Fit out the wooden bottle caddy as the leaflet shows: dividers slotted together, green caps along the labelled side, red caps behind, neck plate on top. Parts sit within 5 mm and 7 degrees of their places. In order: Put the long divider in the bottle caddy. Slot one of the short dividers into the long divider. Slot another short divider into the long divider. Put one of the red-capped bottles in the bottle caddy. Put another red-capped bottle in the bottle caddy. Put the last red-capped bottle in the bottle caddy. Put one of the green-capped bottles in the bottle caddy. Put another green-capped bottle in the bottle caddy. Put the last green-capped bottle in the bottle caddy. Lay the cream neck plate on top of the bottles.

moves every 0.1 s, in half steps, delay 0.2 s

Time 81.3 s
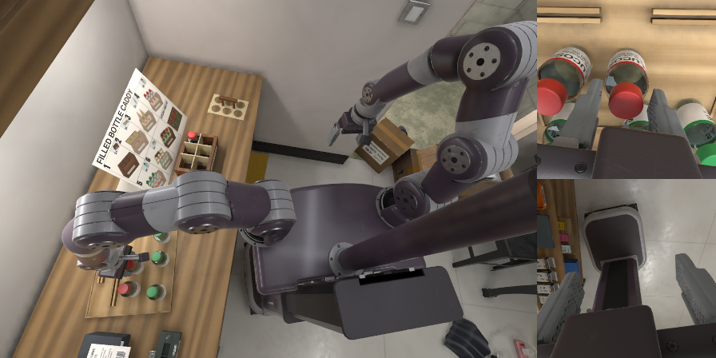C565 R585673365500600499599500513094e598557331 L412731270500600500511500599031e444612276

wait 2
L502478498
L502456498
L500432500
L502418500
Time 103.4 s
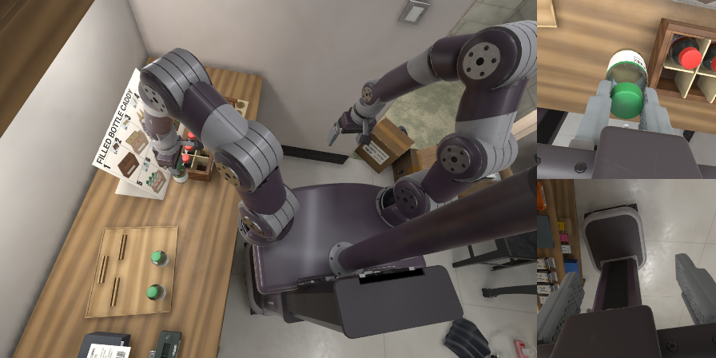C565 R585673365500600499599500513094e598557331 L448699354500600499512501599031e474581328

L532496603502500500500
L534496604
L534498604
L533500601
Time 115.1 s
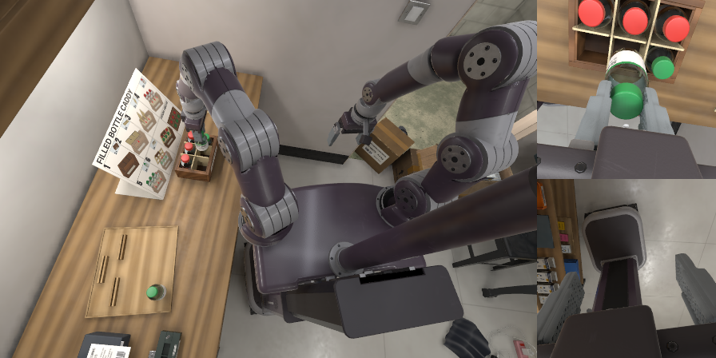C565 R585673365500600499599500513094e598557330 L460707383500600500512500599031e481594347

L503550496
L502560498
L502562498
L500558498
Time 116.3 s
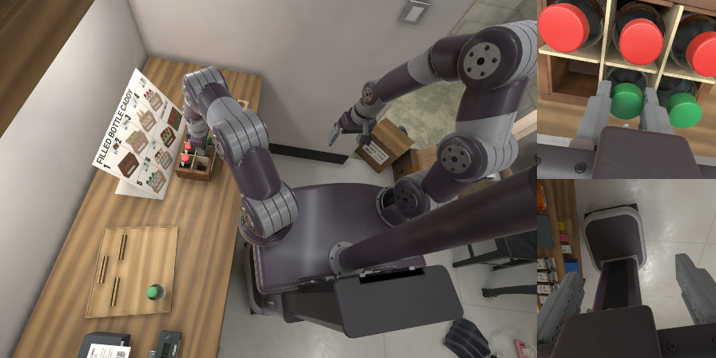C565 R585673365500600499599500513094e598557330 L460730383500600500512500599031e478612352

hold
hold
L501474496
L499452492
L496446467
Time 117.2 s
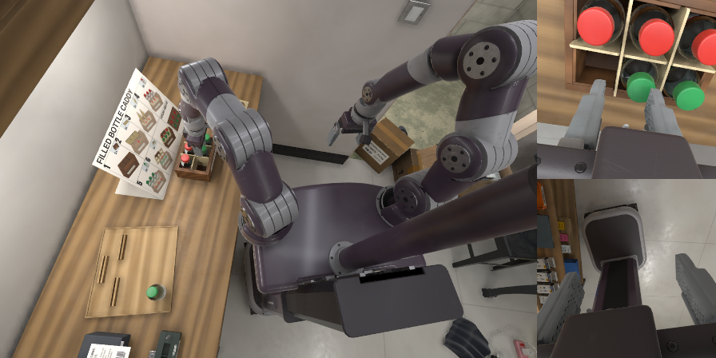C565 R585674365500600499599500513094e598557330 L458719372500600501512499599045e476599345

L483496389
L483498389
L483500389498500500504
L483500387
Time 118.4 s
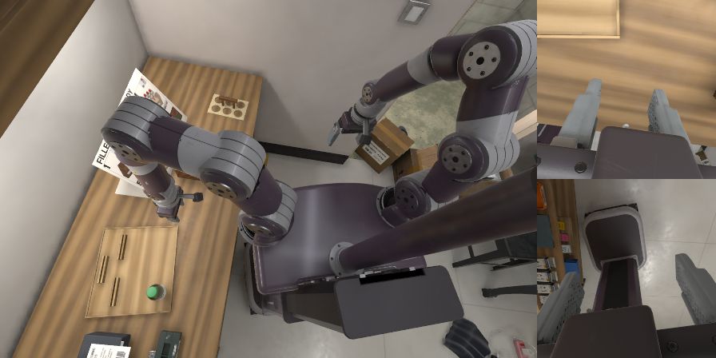C565 R585673365500600499599500513094e598557331 L446718304500600500512500599053e454591302

L477494390
L477496390
L475494388498498500503
L475494388
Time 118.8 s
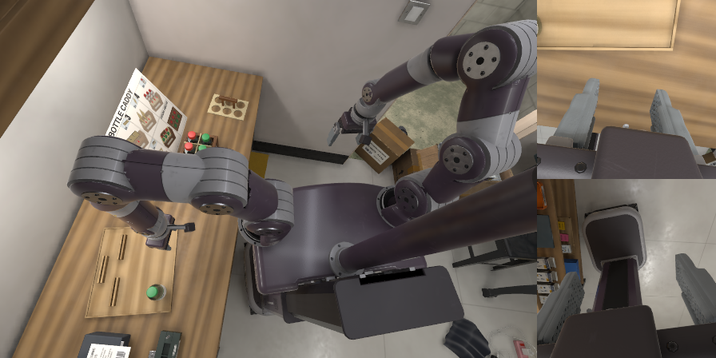C565 R585673365500600499599500513094e598557331 L442718281500600501512499599053e450591282

L475494390
L477496400
L481496413
L489496435
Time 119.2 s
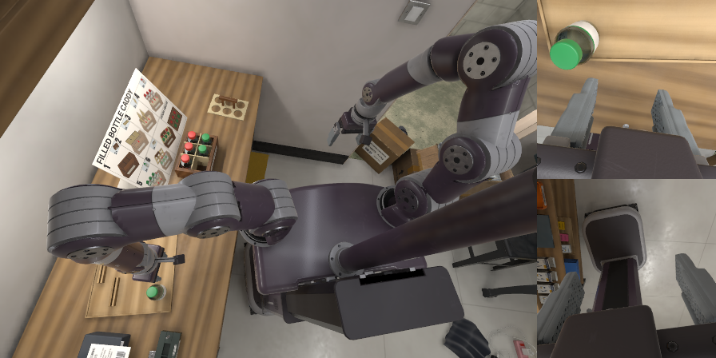C565 R585673365500600499599500513094e598557331 L438718262501600500511500599056e450592264

L496498457
L498500477
hold
hold
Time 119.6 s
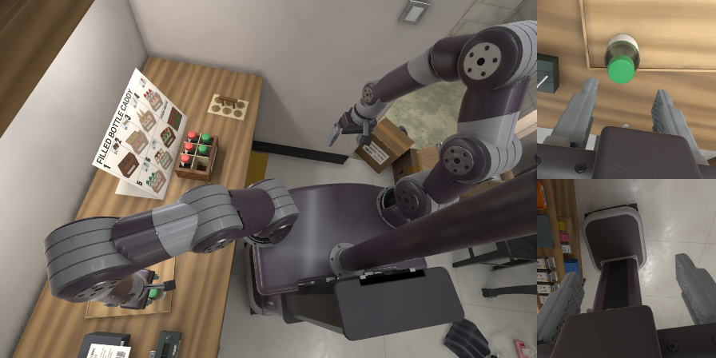C565 R585673364500600499599500513094e598557331 L436718250500600500511500599056e452593258

hold
hold
hold
L496516501500500500491
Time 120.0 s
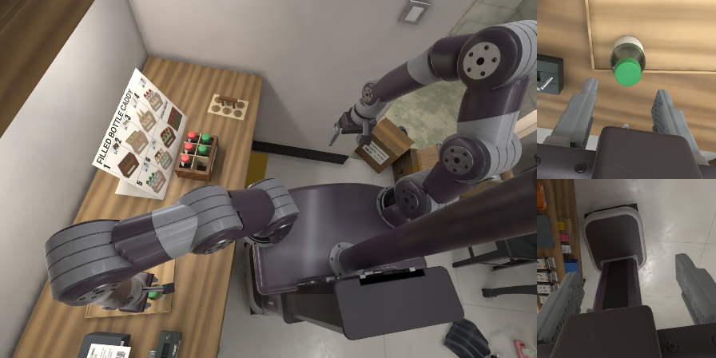C565 R585673365500600499599500513094e598557331 L435718249500600500511500599056e452593258

L492536501
L492548501
L496548501
L502540500
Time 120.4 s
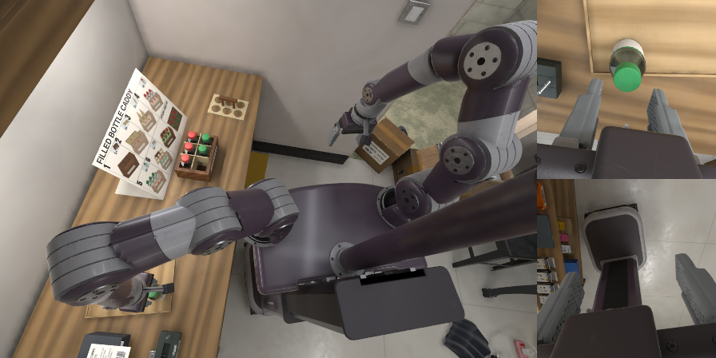C565 R585673365500600499599500513094e598557331 L434723249501600500511500599047e450599257

L504530501
L504516501
hold
hold
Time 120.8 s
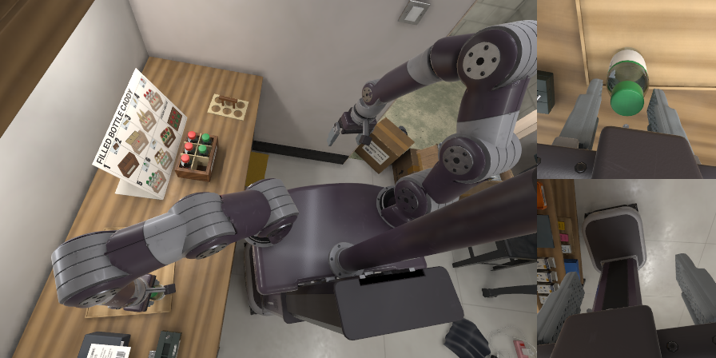C565 R585673365500600499599500513094e598557331 L434731249501600500511500599047e448606256

hold
L500498500500500500460
L500498500500500500460
L502498500500500500460
hold
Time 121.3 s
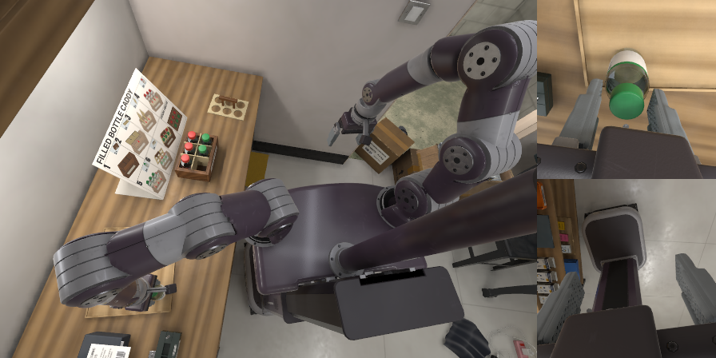C565 R585673365500600499599500513094e598557331 L434731249501600500511500599031e448606256

hold
hold
L502476500
L502454500
L502430500
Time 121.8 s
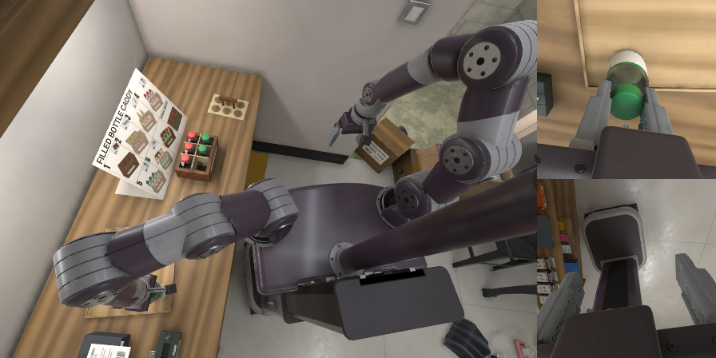C565 R585673365500600499599500513094e598557331 L434731249501600500511500599031e448604256

L502416502
L502408502
L503410505
L505420519
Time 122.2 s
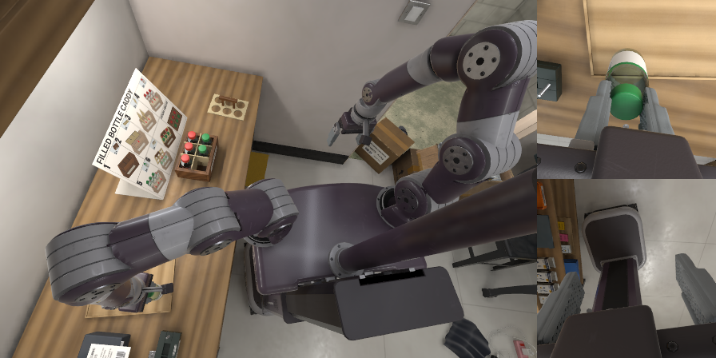C565 R585673365500600499599500513094e598557331 L434714250500600500511500599031e453590259

L509434542
L514454571
L520472595
L524484608
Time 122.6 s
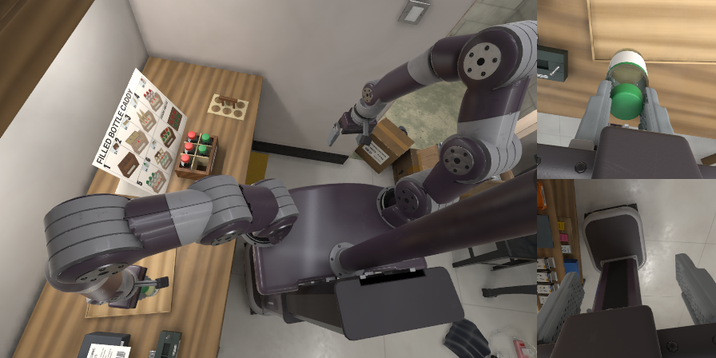C565 R585673364500600499599500513094e598557331 L435701255500600499511501599031e459578267

L525492612
L525496612
L523498610
L523498610
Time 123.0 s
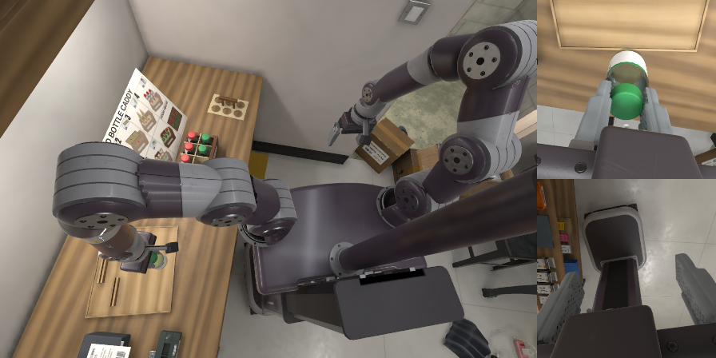C565 R585673365500600499599500513094e598557331 L440699277500600499511501599031e459574283

L523498610
L525498610
L525498610
L525498612
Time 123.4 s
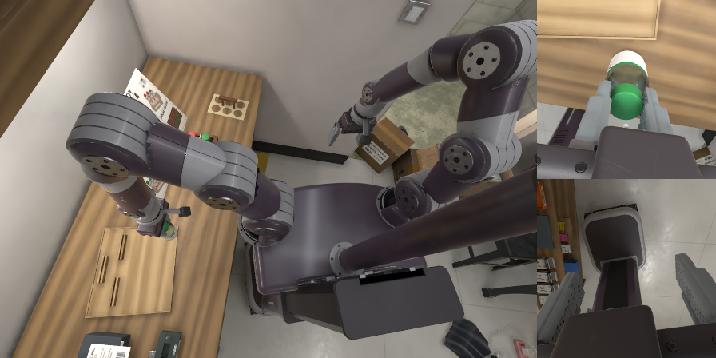C565 R585673365500600499599500513094e598557331 L445699303500600499511501599031e461573300

L523498612
L523498610
L523498610
L523498610
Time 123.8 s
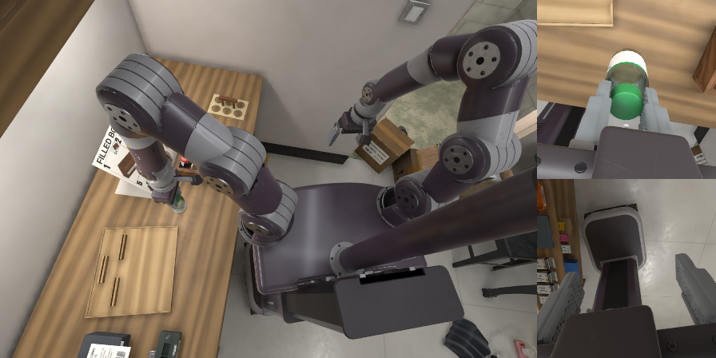C565 R585673365500600499599500513094e598557331 L449699326500600499511501599031e466574317

L523498610
L523496610
L523498610
L523502602
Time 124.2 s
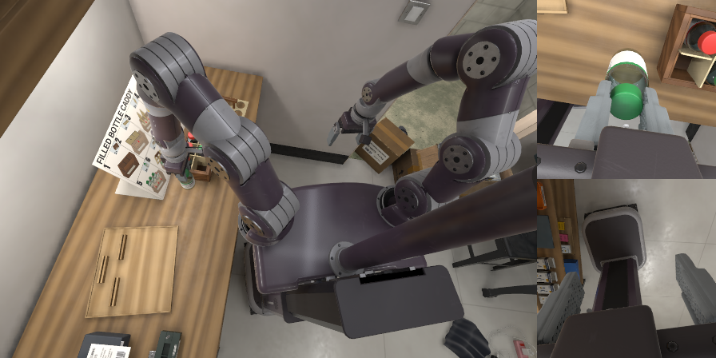C565 R585673365500600499599500513094e598557331 L453699346500600499511501599031e473577331

L519504589
L514510561502502502500
L509514538
L505510517502500500500
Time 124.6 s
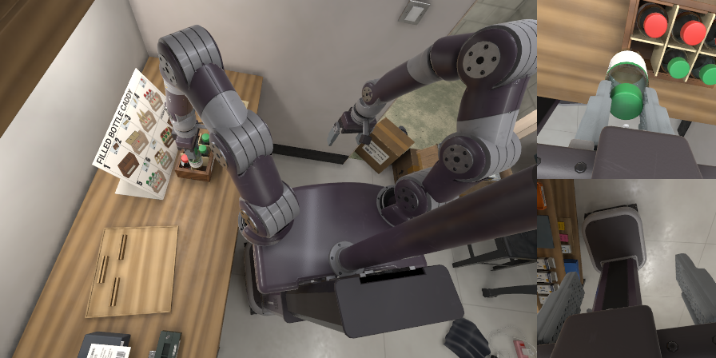C565 R585673365500600499599500513094e598557331 L457700366500600499511501599031e477581341

hold
hold
hold
L502518498498500500500
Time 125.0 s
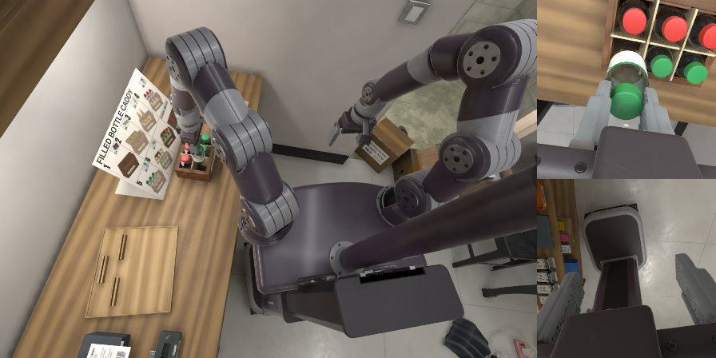C565 R585673365500600499599500513094e598557331 L458702369500600500512500599031e477583342

L502538498
L500546498
L500544498
L503552496500500500500
